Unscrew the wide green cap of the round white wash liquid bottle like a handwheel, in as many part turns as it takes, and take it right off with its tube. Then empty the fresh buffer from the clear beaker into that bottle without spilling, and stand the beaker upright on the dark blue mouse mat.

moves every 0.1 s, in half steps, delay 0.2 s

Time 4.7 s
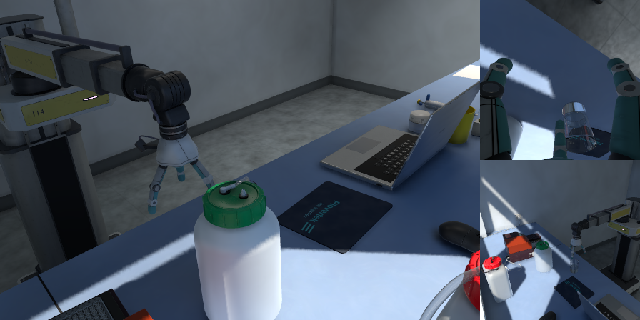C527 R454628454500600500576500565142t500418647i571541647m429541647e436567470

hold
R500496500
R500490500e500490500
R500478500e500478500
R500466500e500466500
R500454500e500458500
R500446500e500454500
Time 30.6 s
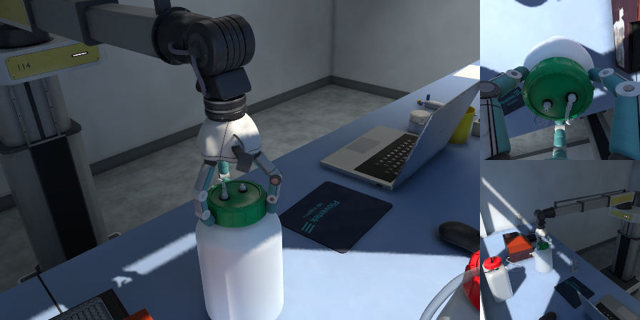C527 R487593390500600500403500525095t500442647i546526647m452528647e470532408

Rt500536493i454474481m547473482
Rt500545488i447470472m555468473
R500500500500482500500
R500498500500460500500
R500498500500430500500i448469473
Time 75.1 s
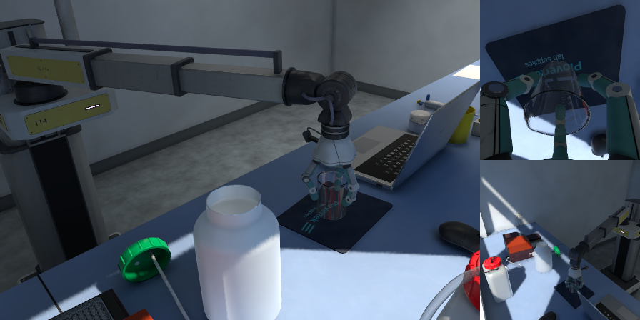C527 R540635457500600500600500506063t500458646i531519646m466520646e518574468

hold
Rt500515496i483490494m518488494
R500500500t500505499i494496499m506496499
Rt500499500i500500501m500500501
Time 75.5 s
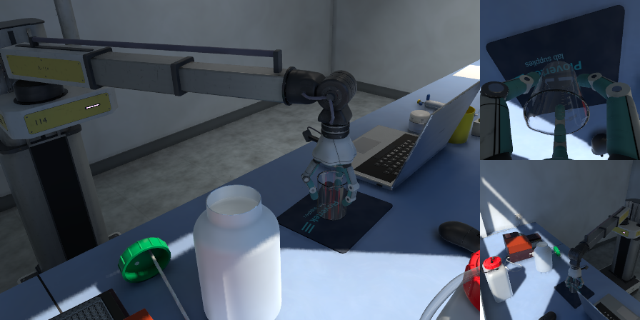C527 R540635457500600500600500506063t500458646i531519646m465520647e518574468

Ri501500500m499500500
Ri500500499m499500500
Rt500499500i500500499m500500499
Rt500498500i502501500m498501500
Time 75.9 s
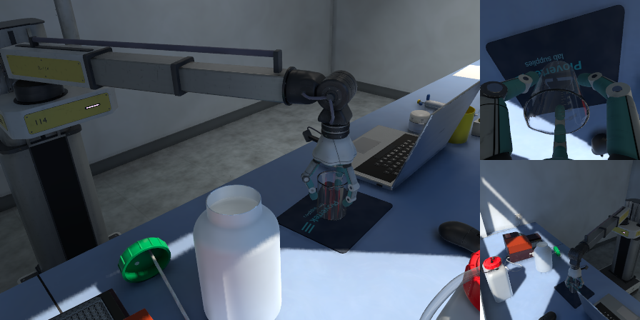C527 R540635457500600500600500506067t500456647i533519647m463521647e518574468

Rt500493500i508505500m494503500
Rt500491500i513507500m491505500
Rt500489500i513507500m490506500
Rt500493500
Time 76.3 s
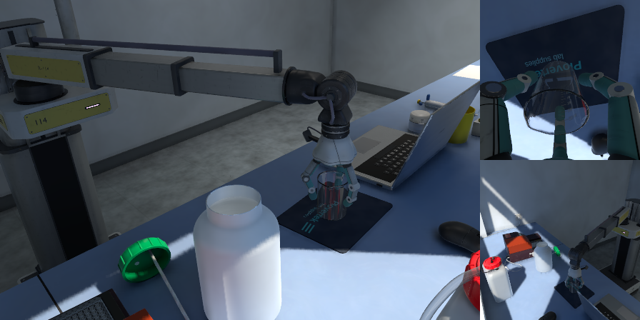C527 R540635457500600500600500506079t500450647i539523647m459524647e518574468

Rt500497500
hold
Rt500501500
hold
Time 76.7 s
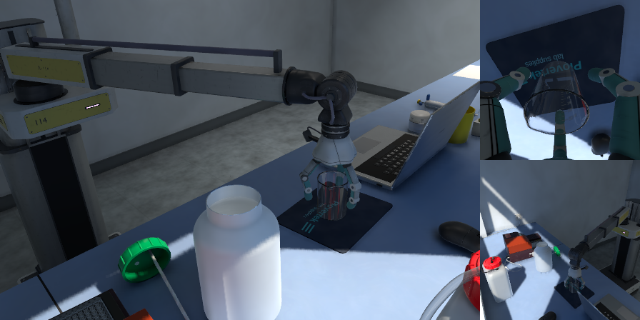C527 R540635457500600500600500506095t500444647i547527647m452528647e518574468

hold
R500498500
R500486500e500486500
R500470500e500470500
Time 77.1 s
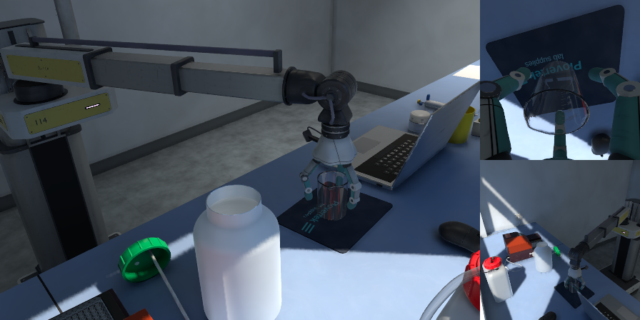C527 R540635457500600500600500506095t500444647i548528647m452528647e518573468

R498454499e500458500
R498442499e500452500
R500440500e500452500
R500438500e500452500
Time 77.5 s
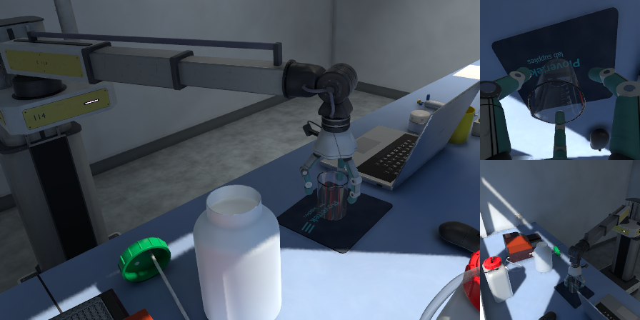C527 R540628457500600500600500506095t500444647i548528647m452528647e518566468

R500438500e500452500
R500440500e500454500
R500440500e500454500
R500440500e500452500
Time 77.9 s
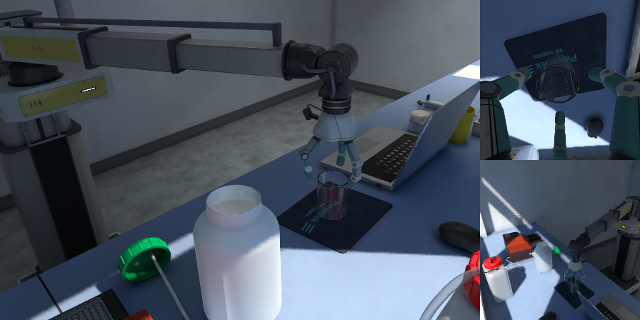C527 R540619457500600500600500506095t500444647i548528647m452528647e518556468

R500448500e500452500
R500462500e500462500
hold
hold
